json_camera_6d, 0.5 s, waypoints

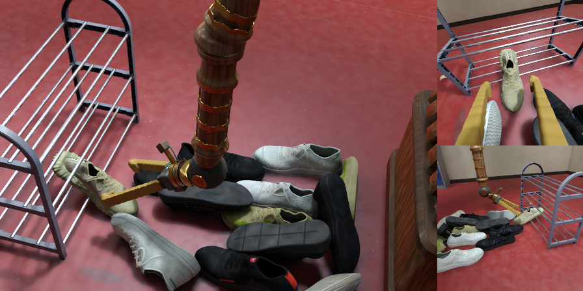R -272 104 1492, -77 14 63, 41 -63 65, 120. Camera 1277, 4 -70 -71
{"arm": {"position": [-0.272, 0.104, 1.492], "rotation": [-0.489, -0.760, -0.429, 0.415, -0.635, 0.652], "gripper": 0.120}}

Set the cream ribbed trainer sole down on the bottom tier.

{"arm": {"position": [-0.331, 0.137, 1.564], "rotation": [-0.490, -0.758, -0.430, 0.413, -0.637, 0.651], "gripper": 0.120}}
